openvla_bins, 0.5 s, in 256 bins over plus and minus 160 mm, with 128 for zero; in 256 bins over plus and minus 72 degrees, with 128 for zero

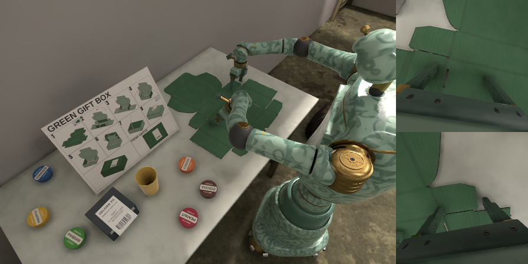R 222 -280 1377, -3 66 75, 61 -58 54, 90. L 104 -84 1228, -42 26 87, 61 -63 48, 110. Base. Camera 1835, -1 -62 -79

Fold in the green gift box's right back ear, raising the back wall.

129 133 134 128 128 128 209 129 135 136 128 128 128 255 128 128 128
